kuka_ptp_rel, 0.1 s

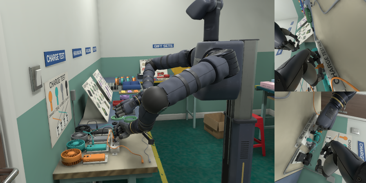R joints 79 43 -119 119 -17 -55 35, 543 -116 117, 84 -25 -49, 29 96 -1, 7, tips 18 31 107, 18 63 108, 7 44 74, -10 40 66, -21 39 60. L joints 72 29 -122 103 -27 -47 45, 549 36 38, 86 10 -50, -12 99 0, 5, tips 15 -33 107, 18 -59 107, 7 -45 62, -10 -43 55, -22 -42 51. Torso joints 710. Base. Camera 397 1113 521, 1 -98 -21, -100 -1 -3

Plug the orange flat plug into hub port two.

R: GRIP(7.1)
L: GRIP(0.0)
